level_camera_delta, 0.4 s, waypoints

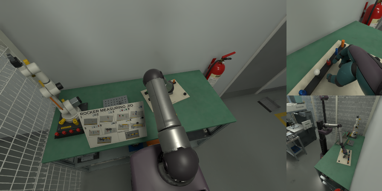R 194 845 755, -36 84 41, 76 0 65, 20, tips 15 22 125, 15 71 126, 7 43 75, -10 40 66, -21 39 60. Base. Head -11 53. Camera 927, 0 80 60, 100 0 0

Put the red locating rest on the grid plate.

R526511530501506501499t500500500i500500500m500499500r500500500l500500500 B500500500 E500498
